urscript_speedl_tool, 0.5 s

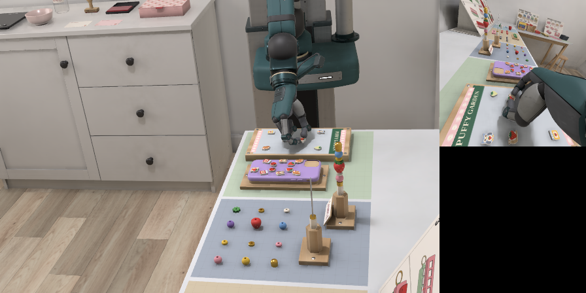R 106 705 1325, 36 89 -27, -60 0 -80, 5, tips 18 32 106, 18 61 108, 7 44 65. Camera 733, -6 46 88, 99 12 0

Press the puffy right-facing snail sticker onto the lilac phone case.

speedl(in_tool([-0.023, 0.129, -0.034, 0.01, -0.42, -0.37]), a=5)
rq_move(248)
set_thumb([0.000, -0.003, 0.001])
set_index([-0.002, 0.004, 0.001])
set_middle([0.000, -0.001, 0.005])
